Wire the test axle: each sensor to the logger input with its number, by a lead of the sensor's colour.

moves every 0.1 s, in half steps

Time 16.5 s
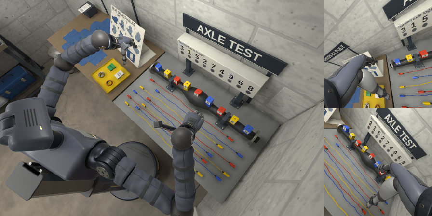C565 R505682304500600500543500590096t515488623i521606624m504606625r487607622l472604602e492687223 L433669406500600500457500410096t515512623i521394624m504394625r487393622l472396602e349656391

hold
R500496500 L500496500
R500490500e500490500 L500490500e500490500
R500478500e500478500 L500478500e500478500
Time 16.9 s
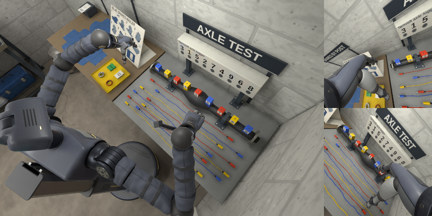C565 R505680305500600500543500590096t515488623i521606624m504606625r487607622l472604602e492686223 L433668407500600500457500410096t515512623i521394624m504394625r487393622l472396602e349655391

R498468499e498468499 L498468499e499468502
R498460499e498460499 L498460499e499460502
R498452499e500452500 L498452499e500452500
R500444500e504448502 L500444500e501448498
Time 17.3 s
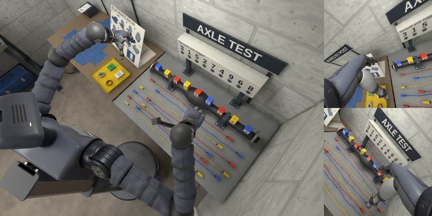C565 R505671304500600500543500590096t515488623i521606624m504606625r487607622l472604602e492677223 L433658406500600500457500410096t515512623i521394624m504394625r487393622l472396602e349646391

R500444500e504448505 L500442500e504448497
R500450500e504452502 L500450500e501454498
R500462500e500462500 L500464500e500464500
R500462500e500464500 L499464502e499464502
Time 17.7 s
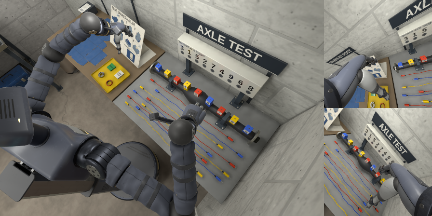C565 R505661304500600500543500590096t515488623i521606624m504606625r487607622l472604602e493667223 L433648406500600500457500410096t515512623i521394624m504394625r487393622l472396602e349637391

R499458502e500458500 L500458500e499458502
R497456501e500454500 L498456499e500454500
R498460499e498458499 L498460499e500458500
R500458500e500458500 L500458500e500458500
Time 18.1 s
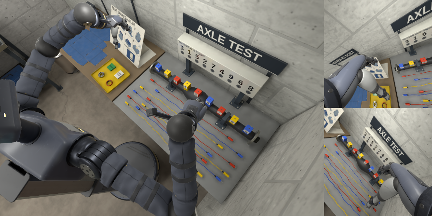C565 R505652304500600500543500590096t515488623i521606624m504606625r487607622l472604602e493658223 L433639406500600500457500410096t515512623i521394624m504394625r487393622l472396602e349627391

R500456500e500458500 L500456500e500456500
R500456500e500456500 L500456500e500456500
R500458500e498458499 L499456502e500458500
R500456500e500456500 L498456499e500456500
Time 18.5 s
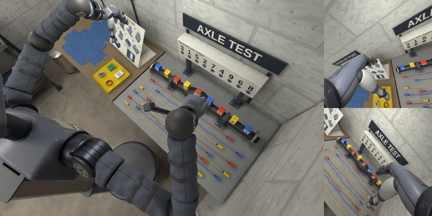C565 R505643305500600500543500590096t515488623i521606624m504606625r487607622l472604602e493649223 L433630407500600500457500410096t515512623i521394624m504394625r487393622l472396602e349618391

R498456499e500458500 L498458499e500458500
R498458499e500458500 L500458500e500458500
R500458500e500458500 L500458500e500458500
R500458500e500458500 L500458500e500458500
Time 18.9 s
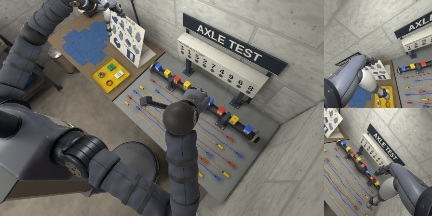C565 R505634304500600500543500590096t515488623i521606624m504606625r487607622l472604602e493640223 L433621406500600500457500410096t515512623i521394624m504394625r487393622l472396602e349609391

R500458500e500458500 L500460500e500458500
R500464500e497462496 L500464500e499462502
R500474500e496468495 L498474499e496468503
R498486499e496482495 L497484501
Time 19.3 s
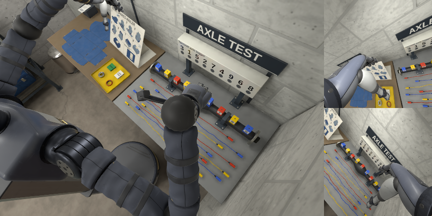C565 R505627304500600500543500590096t515488623i521606624m504606625r487607622l472604602e492632223 L433614406500600500457500410096t515512623i521394624m504394625r487393622l472396602e349601391

hold
hold
hold
hold
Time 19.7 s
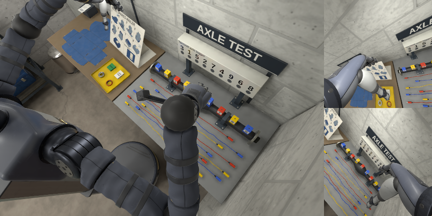C565 R505627304500600500543500590096t515488623i521606624m504606625r487607622l472604602e492631223 L433614407500600500457500410096t515512623i521394624m504394625r487393622l472396602e349600391

hold
hold
R503504499
R510514498497500496500 L500500500
R518528496495500493500
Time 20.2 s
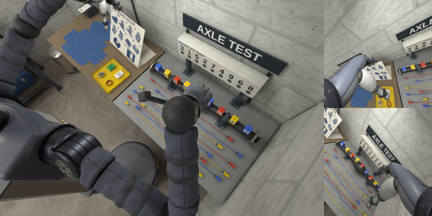C565 R507629304502600498543501590096t515488623i521606624m504606625r487607622l472604602e492632222 L433614407500600500457500410096t515512623i521394624m504394625r487393622l472396602e349600391

R523540494492500489500e491524495
R530554491491500486500e487534495
R533566488488500484500e481540492
R534576484484498483500e476544489
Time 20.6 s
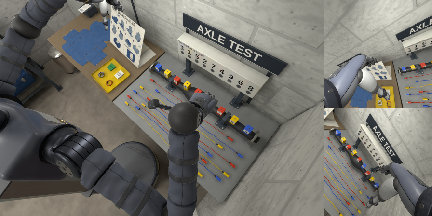C565 R514641302512599491543503590096t515488623i521606624m504606625r487607622l472604602e489638221 L433614407500600500457500410096t515512623i521394624m504394625r487393622l472396602e349600391

R532586483482494479500e472550489
R527596483478490477500e467556489
R522602485477486474500e462558491
R515604485474484472500e457564495
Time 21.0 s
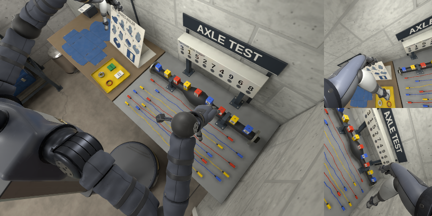C565 R520662298530593477537511592096t515488623i521606624m504606625r487607622l472604602e482650219 L433614407500600500457500410096t515512623i521394624m504394625r487393622l472396602e349600391

R506610485474490477500e453566500
R499614486478504486500e452564504
R490618490482512491500e450564505
R479618493485514490500e445562509
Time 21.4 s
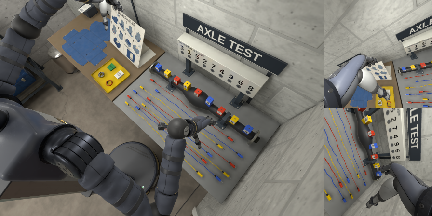C565 R520686294538584462541522589096t515488623i521606624m504606625r487607622l472604602e472663219 L433614407500600500457500410096t515512623i521394624m504394625r487393622l472396602e349600391

R465612502488510489500e442560512
R451604510489506487500e440558515
R442592519489502487500e440556520
R433580528491498486500e438552523
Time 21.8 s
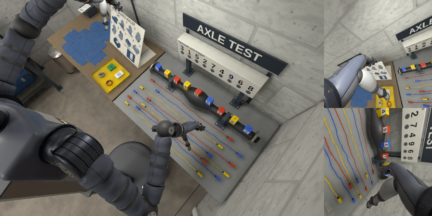C565 R509707297544577453546525585096t515488623i521606624m504606625r487607622l472604602e459676223 L433614406500600500457500410096t515512623i521394624m504394625r487393622l472396602e349600391

R425568539494494486500e437548525
R419554545497492485500e438542526
R415540552500490484500e440536527
R414526554504488484500e443532526
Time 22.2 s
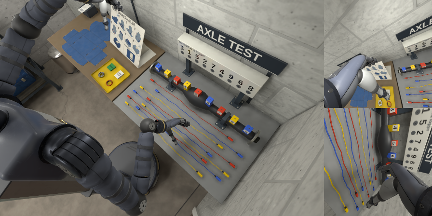C565 R492718307555571455544521587096t515488623i521606624m504606625r487607622l472604602e446685228 L433614407500600500457500410096t515512623i521394624m504394625r487393622l472396602e349600391

R415514557506488485500e446528525
R420502557508488486500e450524525
R426494553509488487500e455520524
R433494546511492488500e462516520
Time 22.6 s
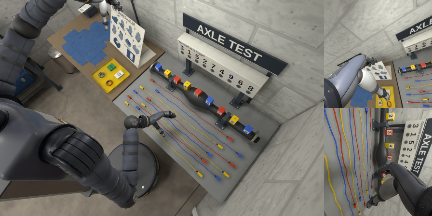C565 R476718319566567465538511592096t515488623i521606624m504606625r487607622l472604602e435691234 L433614407500600500457500410096t515512623i521394624m504394625r487393622l472396602e349600391

R440494540514496491500e467512519
R448494533514498496500e474508515
R459494526511500497500e480506512
R471494516508500498500
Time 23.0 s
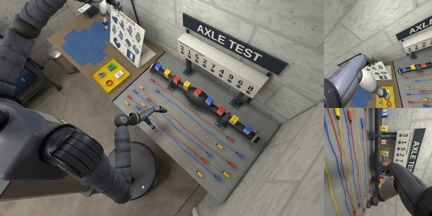C565 R466717326569567471537502593096t515488623i521606624m504606625r487607622l472604602e429693238 L433614407500600500457500410096t515512623i521394624m504394625r487393622l472396602e349600391

R484496509505500498500
R494498503
R497500501
R500500500
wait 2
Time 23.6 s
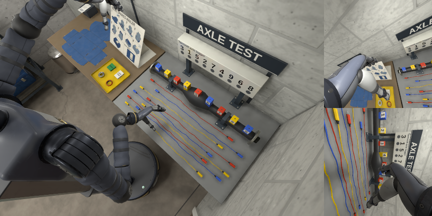C565 R464717327569567473537500593096t515488623i521606624m504606625r487607622l472604602e428693238 L433614407500600500457500410096t515512623i521394624m504394625r487393622l472396602e349600391

B500500495
B500500486
B500500473
L504500497 B501500461
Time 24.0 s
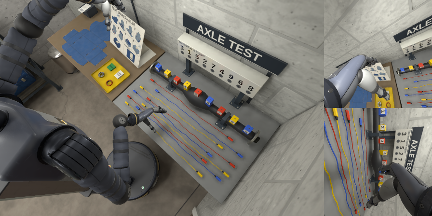C565 R466717323568567470541500591096t515488623i521606624m504606625r487607622l472604602e426693236 L437614404500600500454500411096t515512623i521394624m504394625r487393622l472396602e353600392

R502500496 L505500496 B501500450
L506500497 B501500441
R502500496 B501500434
B501500428
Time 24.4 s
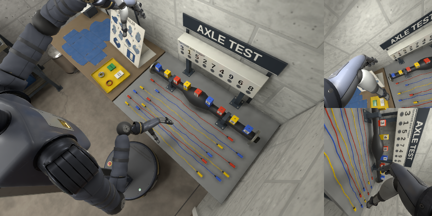C565 R473717306562567459555500583096t515488623i521606624m504606625r487607622l472604602e419693226 L459614390500600499439500420096t515512623i521394624m504394625r487393622l472396602e374600392

L499498497 B501500424
B501500421
B501500421
B501500422
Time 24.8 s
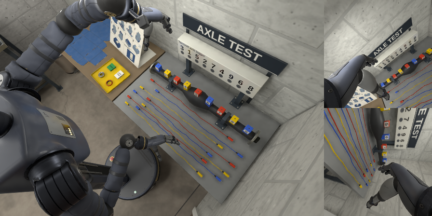C565 R478717280551567446573500569096t515488623i521606624m504606625r487607622l472604602e407693216 L483614366500600500423500436096t515512623i521394624m504394625r487393622l472396602e401600387

R500500500 B501500426
B501500431
B501500439
B501500448
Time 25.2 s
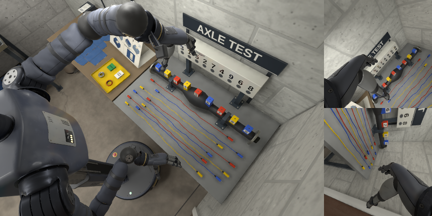C565 R477717257539567437585500552096t515488623i521606624m504606625r487607622l472604602e394693208 L500614340500600500411500454096t515512623i521394624m504394625r487393622l472396602e423600378

L498500504 B501500458
B500500469
R498500504 B500500481
L498500504 B501500493
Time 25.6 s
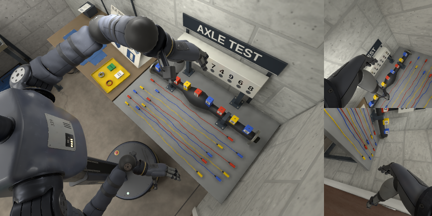C565 R475717247532567433590500543096t515488623i521606624m504606625r487607622l472604602e388693206 L506614326500600500407500463096t515512623i521394624m504394625r487393622l472396602e433600372

R500498504 L497500505 B510500503
B524500510
B540500515
B551501518
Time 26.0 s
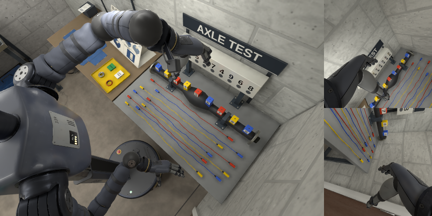C565 R482716252534567434589499545096t515488623i521606624m504606625r487607622l472604602e398693210 L510613332501600500408501461096t515512623i521394624m504394625r487393622l472396602e439600377

B556501521
B556501520
B550501517
B540501514
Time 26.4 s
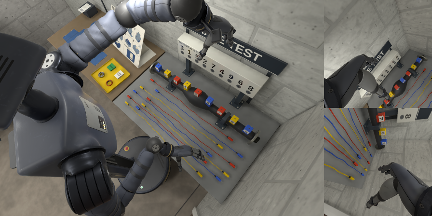C565 R507717269537567436586501550096t515488623i521606624m504606625r487607622l472604602e423693222 L532615352499600499411499455096t515512623i521394624m504394625r487393622l472396602e455600390

B525500509
hold
R494498494
hold
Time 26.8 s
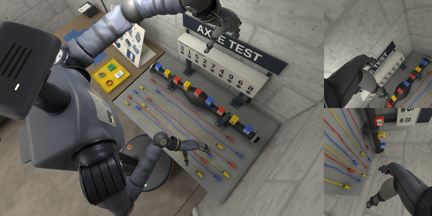C565 R513717274538567436586500552096t515488623i521606624m504606625r487607622l472604602e430693225 L536614357500600499411499454096t515512623i521394624m504394625r487393622l472396602e459600394

hold
hold
hold
hold
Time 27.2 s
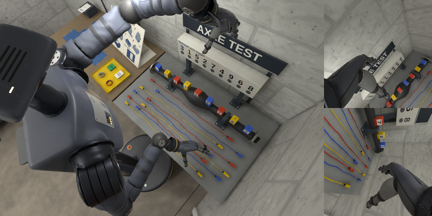C565 R512717274538567437586500552096t515488623i521606624m504606625r487607622l472604602e429693225 L535614356500600500411500454096t515512623i521394624m504394625r487393622l472396602e459600394

Li499500500m500510500r500504501
Li497500500m500534493r500524499l501512505
Li495500500m501554471r501557481l504543504
Li495500500m502547457r502558455l507562480
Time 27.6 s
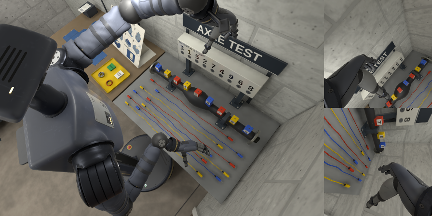C565 R512717273538567437586500552096t515488623i521606624m504606625r487607622l472604602e429693225 L534614356500600500411500454084t515512623i518395624m504432615r487425619l473414609e459600394

Lm502525463r503536451l505548456
L502500501r501509467l502520458
Lm500502493l500502479
Lm500500495r500500495
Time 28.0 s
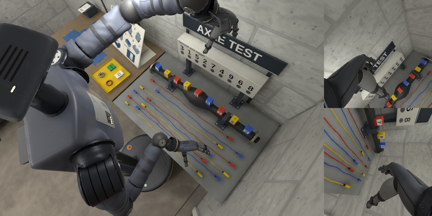C565 R512717274538567437586500552096t515488623i521606624m504606625r487607622l472604602e429693225 L535614356500600500411500454071t515512623i515395624m506457578r490460568l478462563e459600394

Ll501500498
Ll501500498
hold
Ll500499499
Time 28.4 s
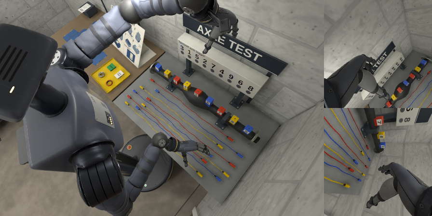C565 R512717273538567437586500552096t515488623i521606624m504606625r487607622l472604602e429693225 L535614356500600500411500454072t515512623i515395624m506456575r490460566l479462561e459600394

Ri499500500m500490500r500497501
Ri497500500m500466493r500476499l501488505 Ll500499499
Ri495500500m501446471r501442481l505457504
Ri495500500m502452457r502441455l507438480
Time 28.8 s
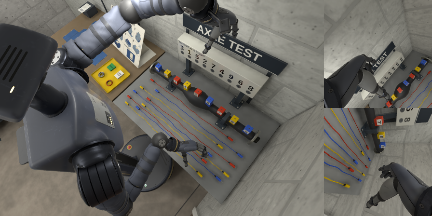C565 R512717273538567437586500552084t515488623i518605624m505568615r487575619l474586609e429693225 L535614356500600500411500454072t515512623i515395624m506456575r490460566l478461560e459600394

Rm501475463r503465451l505452456
Rl503480459
Rm501498493
Rm501500495l500501492
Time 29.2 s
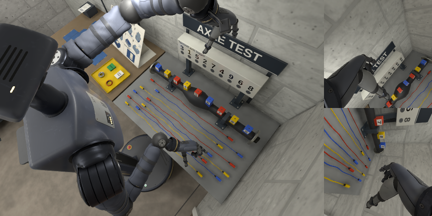C565 R512717273538567437586500552072t515488623i515605624m506543578r490540570l479538564e429693225 L535614356500600500411500454072t515512623i515395624m506456575r490460566l478461560e459600394

Rr500500498
Rr500500498l500501497
Rr500500498
Rt500504501i500491502r500500497 L497502501t500496501i500509502
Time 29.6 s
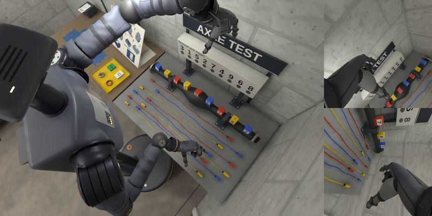C565 R512717273538567437586500552072t515488623i515605624m507544575r490540568l479539559e429693225 L535614356500600500411500454071t515512623i515395624m506456575r490460566l478461560e459600394

R507502504t500512502i500483502 L486518506502500501500t500488502i500517502e489500517
R513502509500498500500t500511501i500484501 L474536511504498502500t500489501i500516501e480498528
R518504514500496500500t500512500i500489500 L460554519506498506500t500488500i500511500e476512537
R523504517500494500500t500510500i500489500 L451566524508498506500t500490500i500511500e474530540
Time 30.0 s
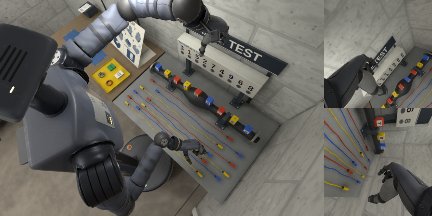C565 R515717275539567437585500553047t515503625i515586626m507544575r490540566l479539559e431693226 L528623359498600503412499453047t515497625i515414626m506456575r490460566l478461560e455601399

R527506517500494500500t500511500i500488500 L442580528508496506500t500489500i500512500e469538545
R533506520500494500500t500512500i500489500 L437584528510496507500t500488500i500511500e465528545
R535506523500494500500t500510500i500488500 L435588529510496507500t500490500i500512500e461520543
R539506525500492500500t500510500i500494500 L435588529510496507500t500490500i500506500e459522542
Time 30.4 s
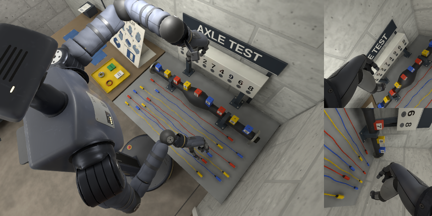C565 R522719280542567439582500557026t515516625i515571626m507544575r490540566l479539559e437695229 L515641365493599510413499450026t515484625i515429626m506456575r490460566l478461560e448607409

R542510527500490500500t500509500i500494500 L435588529510496507500t500491500i500506500
R547510527500490500500t500510500i500496500 L435588529509498509500t500490500i500504500
R547512527502492501500t500504499i501491498m500500499 L437588530509498509500t500496499i501509498m500500499r500500499
R546510529503492499500t501520494i503477492m500500497r500501498l500500498 L437588530510496507500t501480494i503523492m500500497r500500498l501500498
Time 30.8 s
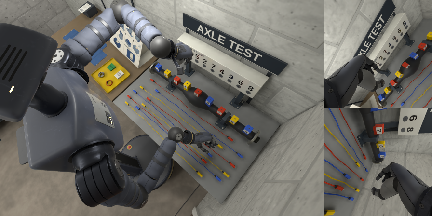C565 R532721286546567442578501562012t515526624i516562624m507544574r490540566l479539559e445696233 L501659372488598516414498449012t515474624i516438624m506456574r490460566l478461560e439615416

R546512529501490498500t500505499i500496499m499500500r500501500l501500500 L436588527510496507500t500495499i500505499m500500499r500499500l501500500e465536522
R546514529500490500500t501516495i502489496m500500499r500500498l500500499 L436588527511496508500t501484495i502511496m500500499r500499498l500500498e466534521
R544516528500492500500t499492503i498514504m500500502r500500501l500500501 L435588529511496508500t499508503i498487504m500500502r500500501l500500501e466536518
R544516528500492500500i498512503m500500501 L435588529510496507500i498488503e465536515
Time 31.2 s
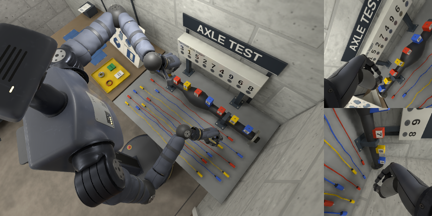C565 R542724292549567444574501567002t515534623i516558624m506544574r490540565l479539559e453696237 L487678378482595524416497446001t515466623i516442624m506456574r490460565l479461559e432623420

R544518528500490500500t499490503 L437588530510496507500t499510503
R544520528502490501500 L437588530510496507500
R542522527501492498500 L437588532511496508500
R542522527501492498500 L439586538513496509500
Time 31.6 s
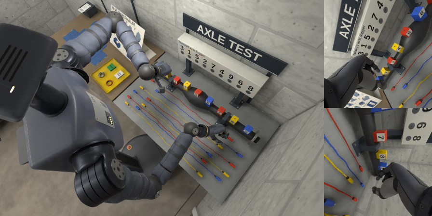C565 R551729298553567448570500571012t515528624i515565625m506544574r490541566l479539559e460695242 L473697385475592530418497443012t515472624i515435625m506456575r490460566l479461560e424632423

R542522527500490500500 L443584547517496511500e469530506
R542522527502490501500 L447582556518494512500e476524503
R540528526502492501500e544486510 L454580564520492513500e479524500
R537532524500492500500e551484507 L457578568522492514500e483526498
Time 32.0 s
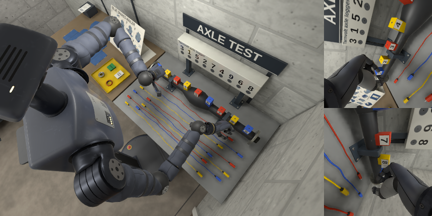C565 R560734304556567451565501576012t515528624i515565625m506544574r490541566l479539559e468693246 L462714398465584541421497439012t515472624i515435625m506456575r490460566l479461560e418638424

R534534518500494500500e538486509 L458578570521492516500e485530494
R526536514500494500500 L458578570521492516500e484538492
R517536511 L460580567522492514500
R508536506 L461582561520494513500
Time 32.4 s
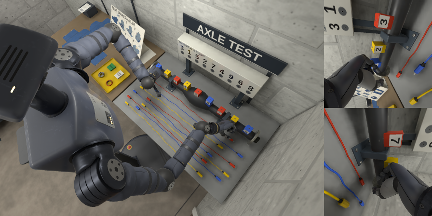C565 R565742307557567453563501578012t515528624i515565625m506544574r490541566l479539559e474691249 L452731413454572551425499434012t515472624i515435625m506456575r490460566l479461560e415646422

R503532504 L471582546515496510500
R502528501 L482578529511498506500
R500522500 L493566512e515534476
R500518500 L498548504502500501500
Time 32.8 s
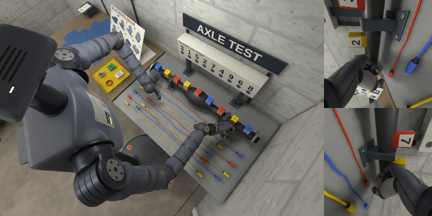C565 R566747307558567453563500578012t515528624i515564625m506544574r490541566l479539559e474691251 L449746418450567555426500433012t515472624i515435625m506456575r490460566l479461560e417654417

L502526501
hold
R501500503i500502501
hold
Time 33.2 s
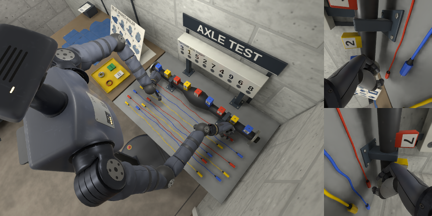C565 R566748307558567453563500578012t515528624i515565626m506544574r490541566l479539559e474691252 L449748418450567555426500433012t515472624i515435625m506456575r490460566l479461560e418656416

hold
R499514497502500501500t500505500i500496500 L501516498t500495500i500503500
R497528494t501506499i501493498 L500530496498498499500t500496499m500500499
R497536494t501512497i502487496m500500498r500500498l500500498 L498534495t501490498i501509498m500500497r500499498l500500498
